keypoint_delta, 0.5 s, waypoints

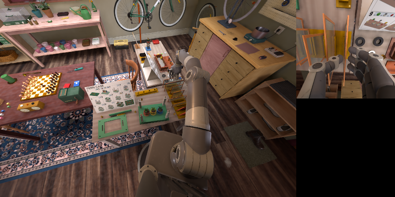R 279 801 757, 0 100 1, -26 -1 97, 12, tips 0 -19 176, 30 17 178, 0 17 178, -30 16 178. Base. Head 16 58. Camera 946, 0 85 52, 100 0 0

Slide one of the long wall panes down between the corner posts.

R503508492492500525499498501t500508500i500491500m500490500r500491500 B500500500 E499500
